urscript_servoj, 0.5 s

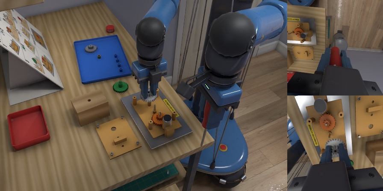R joints -6 4 99 -1 -103 -40, 456 -177 105, 0 -1 -100, 72 -69 1, 21. L joints -20 38 70 0 -108 150, 614 21 236, 0 0 -100, 77 64 0, 27. Torso joints 841. Base. Camera 1045 14 723, -66 -23 -72, -34 94 0
servoj([-0.1080, 0.0638, 1.7274, -0.0099, -1.7931, -0.7003]) # right
rq_move(197) # right
servoj([-0.3491, 0.6674, 1.2284, 0.0012, -1.8901, 2.6104]) # left
rq_move(183) # left
set_torso([0.841])
set_base([0.000, 0.000, 0.0000])

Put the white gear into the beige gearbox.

servoj([-0.1664, 0.0831, 1.6398, -0.0028, -1.7239, -0.6402]) # right
rq_move(255) # right
servoj([-0.3483, 0.6670, 1.2297, 0.0021, -1.8907, 2.6100]) # left
rq_move(254) # left
